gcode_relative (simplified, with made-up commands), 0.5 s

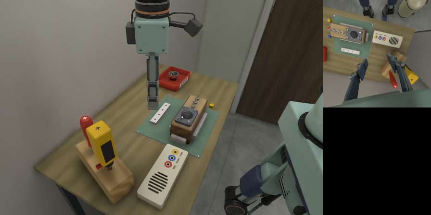R 442 -25 244, -1 -1 -100, -22 98 -1, 66. Camera 345 359 525, 15 -76 -64, -98 -21 2

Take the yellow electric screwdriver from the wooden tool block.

G91 G1 X37.5 Y53.1 Z15.3 A0.0 B-0.1 C-19.4 S66.0
